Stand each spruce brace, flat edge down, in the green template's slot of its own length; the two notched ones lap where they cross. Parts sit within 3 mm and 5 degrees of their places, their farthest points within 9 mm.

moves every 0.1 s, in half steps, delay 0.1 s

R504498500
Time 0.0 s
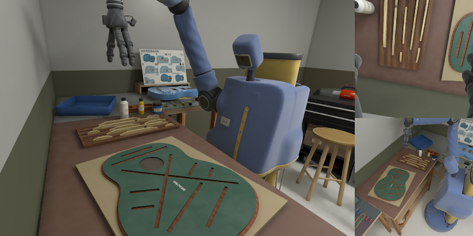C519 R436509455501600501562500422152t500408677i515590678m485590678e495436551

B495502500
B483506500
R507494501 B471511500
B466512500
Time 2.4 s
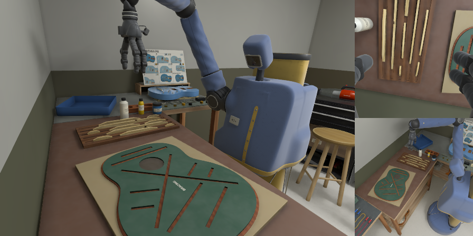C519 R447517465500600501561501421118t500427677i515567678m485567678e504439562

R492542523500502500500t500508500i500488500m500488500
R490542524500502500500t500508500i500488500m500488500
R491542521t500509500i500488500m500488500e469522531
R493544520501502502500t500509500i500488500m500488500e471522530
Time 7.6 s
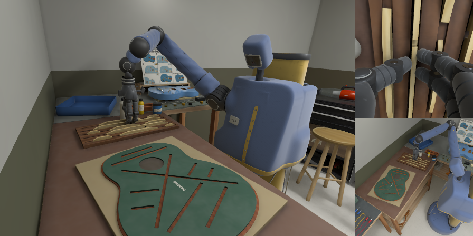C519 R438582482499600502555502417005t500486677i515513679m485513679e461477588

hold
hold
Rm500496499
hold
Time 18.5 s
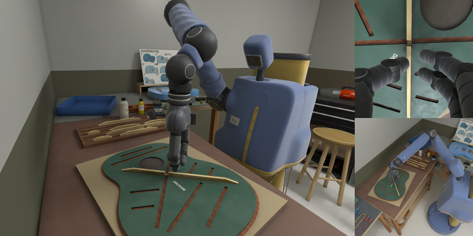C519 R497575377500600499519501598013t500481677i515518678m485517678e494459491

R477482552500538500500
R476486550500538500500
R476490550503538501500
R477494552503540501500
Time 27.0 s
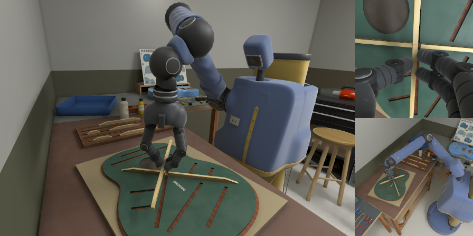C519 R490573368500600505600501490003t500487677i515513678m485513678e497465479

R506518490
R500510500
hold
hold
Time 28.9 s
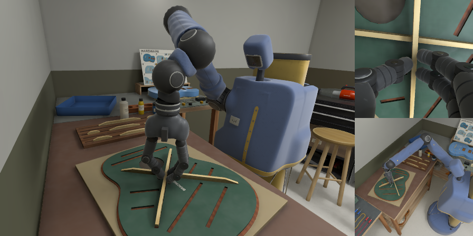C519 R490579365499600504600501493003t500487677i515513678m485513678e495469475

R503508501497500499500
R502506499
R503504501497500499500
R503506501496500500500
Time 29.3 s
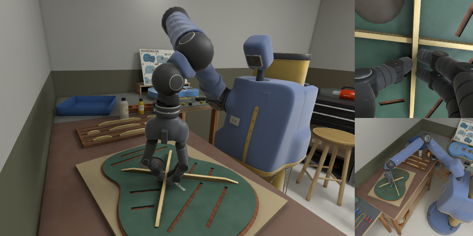C519 R490581365499600503600501493003t500487677i515513678m485513678e494470476

R503508501
hold
hold
R503500501
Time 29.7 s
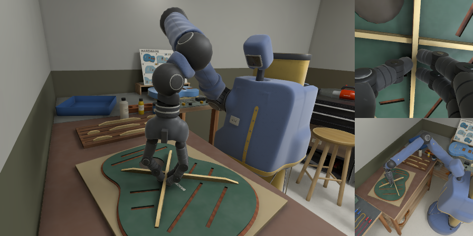C519 R490581365499600500600501492003t500487677i515512678m485513678e492470477

R501494502
R503494501
R502494499498500501500
hold
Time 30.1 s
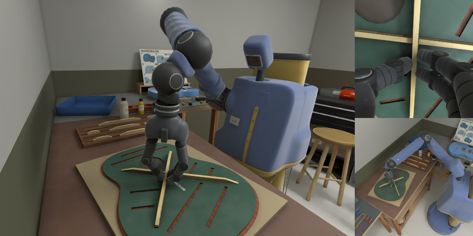C519 R490580365499600501600501493003t500487677i515513678m485513678e492470478

hold
hold
R503498496502500499500
hold
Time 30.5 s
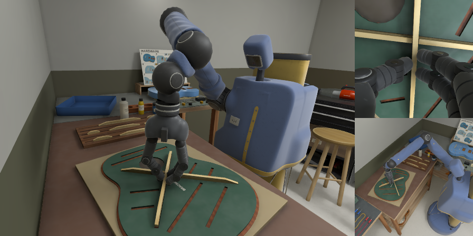C519 R490580365499600500600501493003t500487677i515513678m485513678e492470478

R503500496503500501500
R502502499503500501500
R503504501
R503504501498500501500
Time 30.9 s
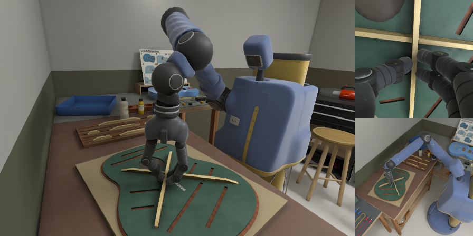C519 R490581365500600502600501493003t500487677i515513678m485513678e493470476

R503506501496500500500
R503506501
R502504499497500499500
R503502498498500501500
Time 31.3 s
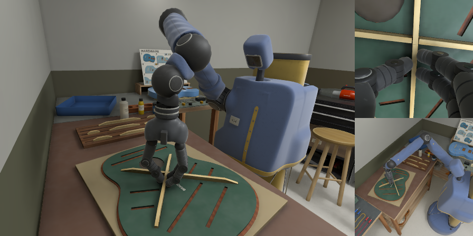C519 R490582365500600500600500493003t500487677i515513678m485513678e491471478

hold
hold
R503500501
R503498501502500499500
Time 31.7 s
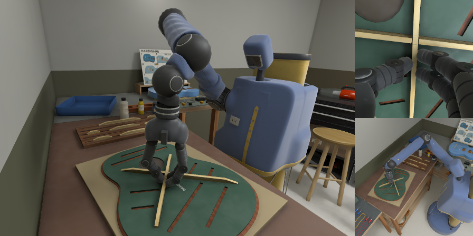C519 R490582365499600499600501492003t500487677i515513678m485513678e490471478

R503498501504500500500
hold
hold
R503500501
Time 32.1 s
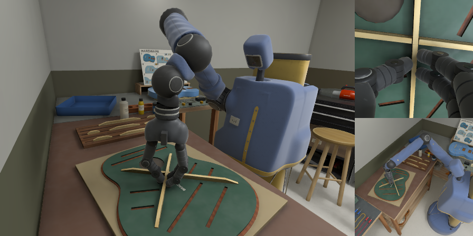C519 R490582365500600501600501493003t500487677i515513678m485513678e491471477

hold
hold
R502500499
hold
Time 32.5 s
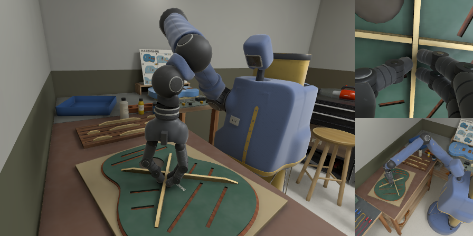C519 R490582365499600501600501492003t500487677i515513678m485513678e491471477

hold
Rt500503498i500498499m500498499
Rt500499500i500499500m500499500
Rt500498500i500501500m500501500
Rt500497500i500503500m500503500
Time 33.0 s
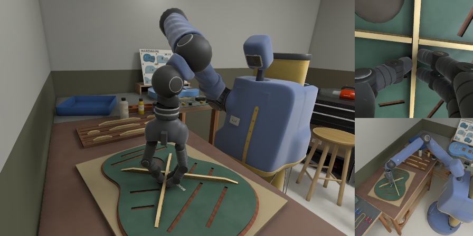C519 R490582365499600501600501492004t500487677i515513678m485514678e491471477

Rt500496500i500504500m500504500
Rt500497500
Ri500504500m500503500
Rt500498500m500503500
hold
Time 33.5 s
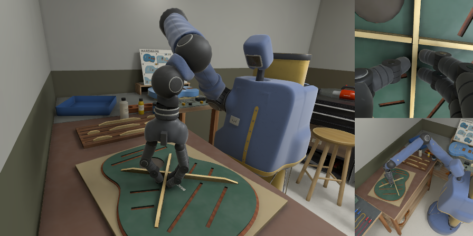C519 R490582365499600501600501492011t500483676i515517678m485517678e491471477

Rt500498501
Ri500500501m500500501
Rt500502500i500499500m500499500
R503498501t500505498i500496499m500496499
hold
R503492501t500502499
R503486498498500501500t500496502i500502501m500501501
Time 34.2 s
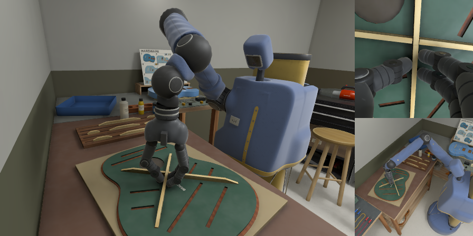C519 R490582365499600501600501492007t500486675i515515677m485516677e491471477

R503476498t500495502i500502501
R503466501
R503456501e522482502
R504454500e524482502
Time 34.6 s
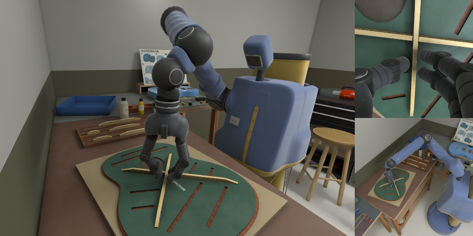C519 R490577365499600500600501492012t500482677i515517678m485517678e492469478

R504460500e521486500
R503472501
R500482500
hold
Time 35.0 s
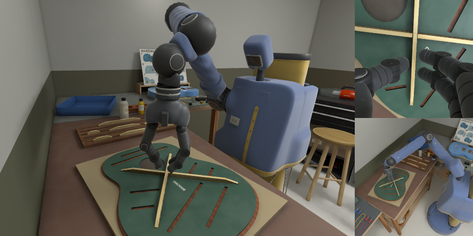C519 R490570365499600500600501492013t500481677i515517678m485517678e497465479

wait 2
Rt500496501i500504501m500504501
Rt500483505i500521506m500521506
Rt500458508i500542507m500542507
Rt500442501i500558501m500558501
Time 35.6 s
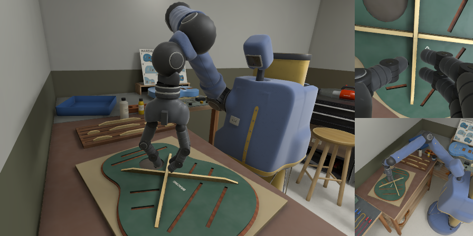C519 R490570365499600500600501492024t500476679i515523680m485523680e497465479

Rt500448495i500551495m500551495
Rt500467493
Rt500484495i500517495m500517495
hold
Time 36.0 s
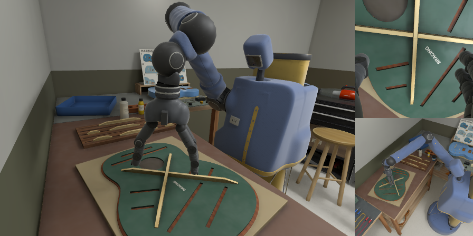C519 R490570365499600500600501492146t500415679i515583681m485583681e497465479

hold
R501498506500502500500t500507499i500492499m500492499
R498498513500504500500t500511500i500489500m500489500
R491500526500508500500t500512499i500489499m500489499
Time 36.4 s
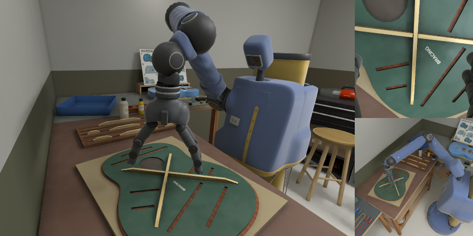C519 R490570366499600500600501492152t500411677i515588679m485588679e497465480

R487502537499510498500t500509500i500489500m500489500
R480502555501514497500t500507500i500489500m500489500
R476502567501518497500t500505500i500488500m500488500
R476502571500520500500t500505500i500489500m500489500e454498561
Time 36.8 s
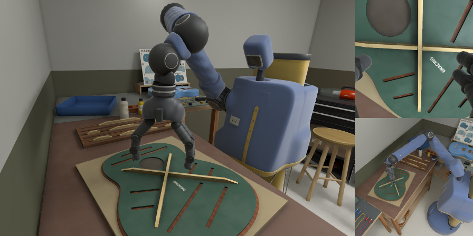C519 R487570373500600500599500485125t500425677i515572678m485572678e490465487

R476504571500520500500t500506500i500489500m500489500e458498560
R475504569502520499500t500508500i500488500m500488500e457502559
R475506569501520497500t500509500i500488500m500488500e455506560
R475506569501520497500t500509500i500488500m500488500
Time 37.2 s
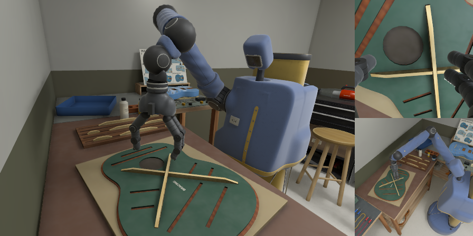C519 R482571388501600500595499470104t500432677i515558678m485558678e481464501

R473504570501520497500t500509500i500488494m500488494
R475502569501520497500t500509500i500488489m500488489
R476504571502520499500t500509499i500487483m500487483
R476506571500520500500t500509499i500489487m500489487e470508565
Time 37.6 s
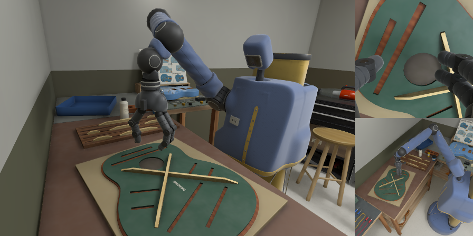C519 R476573403502600499590497457076t500443677i515542673m485542673e472465516

R475506569500520500500t500511492i500490493m500490493e471508567
R475504569501520497500t500512487i500490498m500490498e471510567
R475504569501520497500t500513484i500488500m500488500
R473506570500520500500t500512489i500489500m500489500
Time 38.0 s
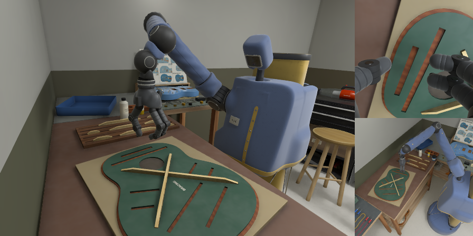C519 R469574420503600498582496442044t500459667i515526660m485527660e464468535

R474506572500520500500t500509495i500495500m500495500
R476506571502520499500t500507499i500497500m500496500e478516570
R475508569501520497500t500505500e481516568
R477508568500520500500t500505500
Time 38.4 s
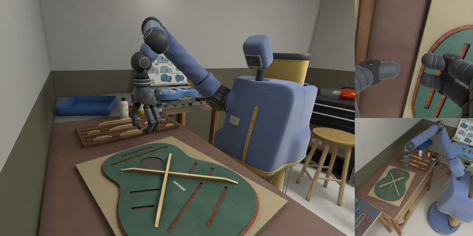C519 R464576433503600497573496432026t500470659i515519660m485519660e460470547

R475508569500518500500t500507500
R475510569500518500500t500507500
R476512567501520497500t500506500e485524568
R480512557501516497500t500501499i500498499m500499499
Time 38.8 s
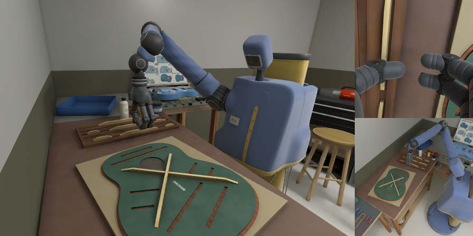C519 R459578448504600496563495423018t500477659i515518660m485517660e457475562

R486510545500512500500t500502500i500499500m500500499
R493510525501508502500t500501500
R499510510m500501500
hold
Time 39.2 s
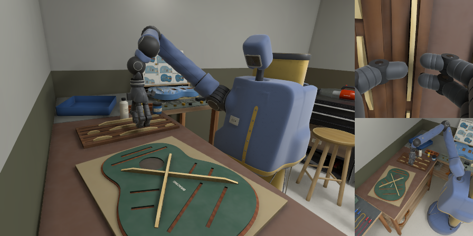C519 R455581458504600495555494417014t500480659i515517660m485517660e455478572

R502500499
R503498501
hold
hold
R502506499
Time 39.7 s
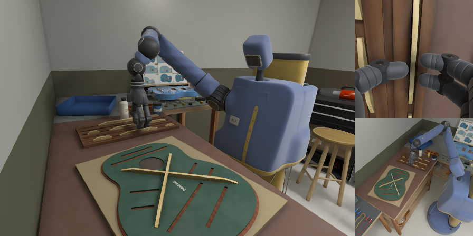C519 R455582458504600496555494417014t500481659i515517660m485518660e455479572

R502516499
R503520501
R503516501
R503510501
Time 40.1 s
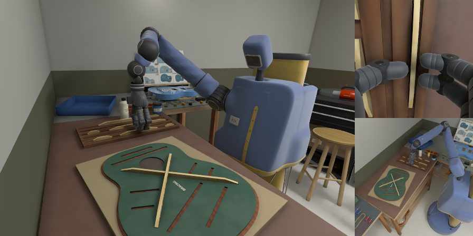C519 R455585458504600496555494417014t500481659i515517660m485518660e454480571

R502506499
R502502499
hold
hold
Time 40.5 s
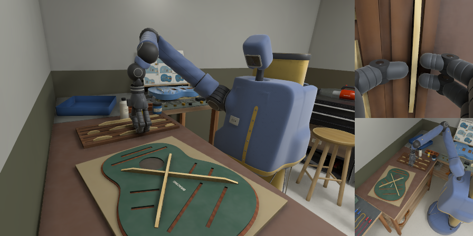C519 R455587458504600496555494417014t500481659i515517660m485518660e453481571

Rt500505500i500495500m500496501
hold
Rt500505500i500495500m500495500
Rt500504500i500495500m500494500
Rt500499500i500499500m500494500
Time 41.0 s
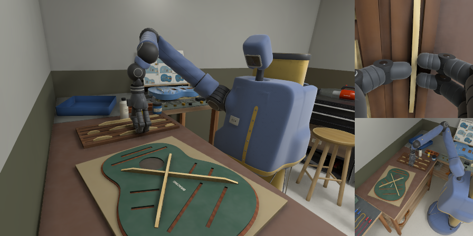C519 R455588458504600496555494417005t500486659i515513661m485514660e453481571

Rt500501499i500498499m500499499
Rt500504497i500496497m500497497
Rt500509495i500493496m500495496
Rt500508495m500494496
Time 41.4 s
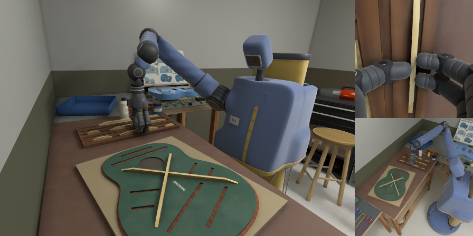C519 R455588458504600496555494417003t500486658i515512660m485512660e453481571

Rt500508496i500493497m500493497
Rt500508496
hold
hold
R503488501
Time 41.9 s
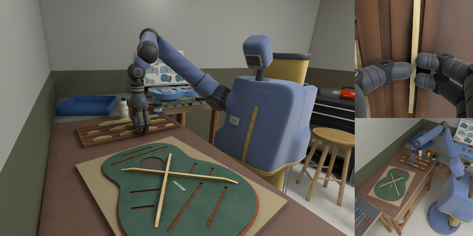C519 R455588458504600496555494417002t500487658i515511660m485511660e453481571

R503478498e509490504
R508460489500498500500
R515450473
R529450445500494500500
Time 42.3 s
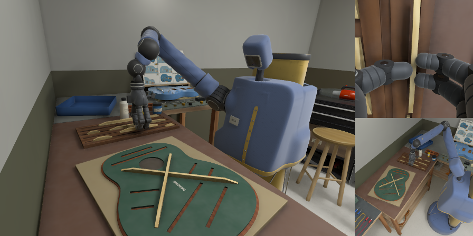C519 R456582457504600496556494417002t500487658i515511660m485511660e455479571

R541458422502490499500e519466423
R546470407503488501500e520468406
R550480401501488502500e517476401
R550490401500486500500e516488402
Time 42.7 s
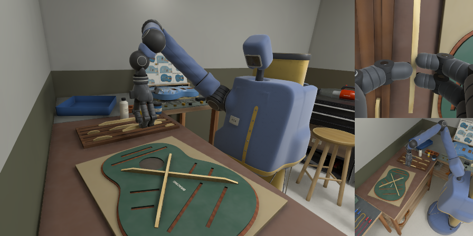C519 R463575440504600497561495421002t500487658i515511660m485511660e459472556

R548494402499486498500e517492403
R550496401499488498500e518496402
R550496401500488500500e522496400
R548498402500488500500e526498400
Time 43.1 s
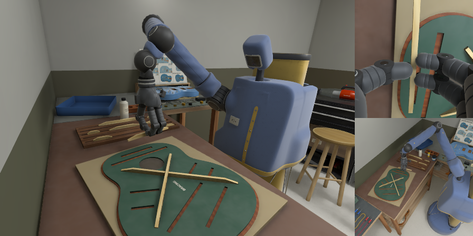C519 R473574419505600498568495427002t500487658i515511660m485511660e463469534

R548498402500488500500e529500401
R550498401500488500500e535504402
R550496401498488501500e539506402
R550498401498488501500e543508405
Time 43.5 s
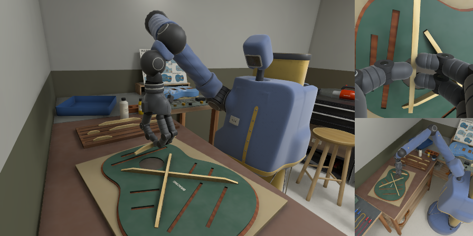C519 R482574398506600500575496434002t500487658i515511660m485511660e471468512

R548498402500488500500e546508403
R548498402500486500500e552510402
R550498401500486500500e559512405
R551500403498488501500
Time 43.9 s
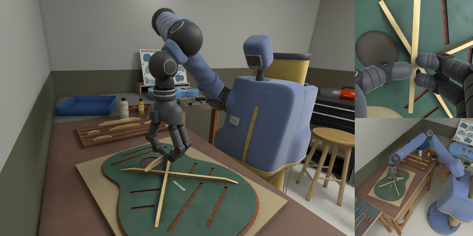C519 R492574377506600501581496441002t500487658i515511660m485511660e482468491

R551504403498488501500
R549512404500488500500
R546520407501488502500
R537528424499490503500
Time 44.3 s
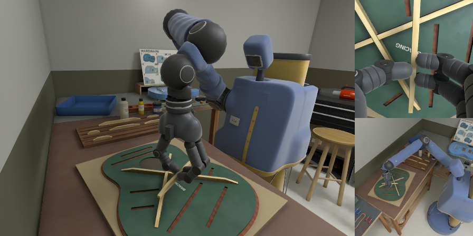C519 R502576356506600503586496449002t500487658i515511660m485511660e495473471

R527532446498494501500e532532447
R513530474
R503522494
R501510502
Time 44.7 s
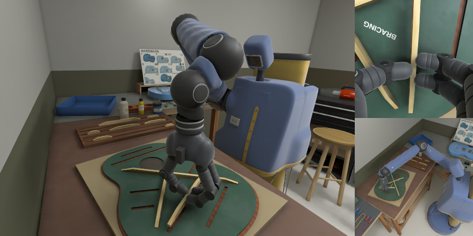C519 R506583347505600503588497452002t500487658i515511660m485511660e504478459

hold
hold
hold
R503502501
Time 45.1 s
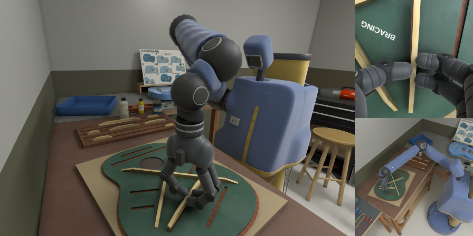C519 R506584347505600503588497452002t500487658i515511660m485511660e503479459

R503506501
R503508501
R503506501498498501500
R500504500
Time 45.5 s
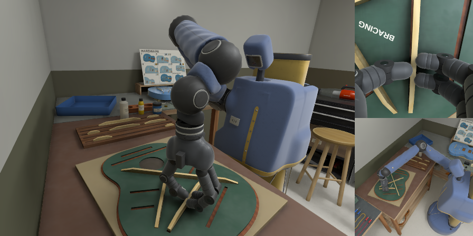C519 R506585347505600503588497452002t500487658i515511660m485511660e502480459

R500504500497500502500
R500504500497500502500i500492496
R500502500497500502500
hold
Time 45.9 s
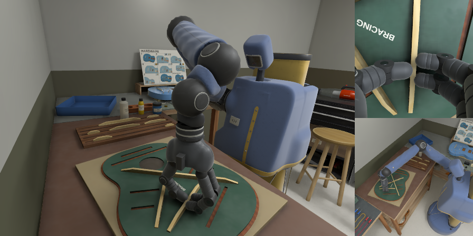C519 R506587346504600501588497452002t500487658i515511660m485511660e500480460

R503500501498500501500
hold
hold
hold
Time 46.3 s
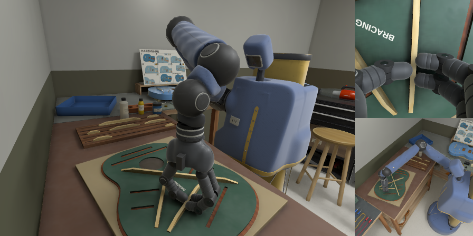C519 R506587346504600500588497452002t500486658i515511660m485511660e499480460

Rt500504498i500496498m500497498
Rt500501500i500499500m500499500
R502496499t500498500i500501500m500501500
Rt500497500i500503500m500503500
R503498501t500496499i500504499m500504499
Ri500504500m500504500
Rt500498500i500504500m500503500
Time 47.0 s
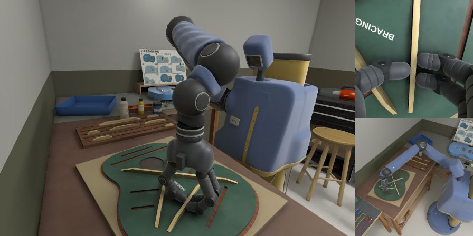C519 R506587346504600500588497452008t500483658i515514660m485514660e499480460

Rm500502500
hold
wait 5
R503492501
R503482501
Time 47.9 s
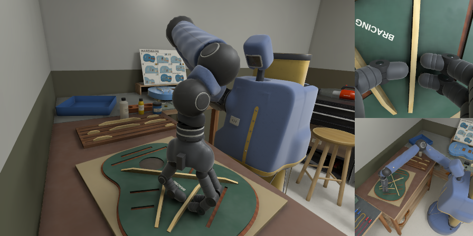C519 R506587346504600500588497452014t500481658i515518660m485517660e499480460

R500472509
R498462524500502500500
R494460551500506500500
R490464579500508500500e457466570
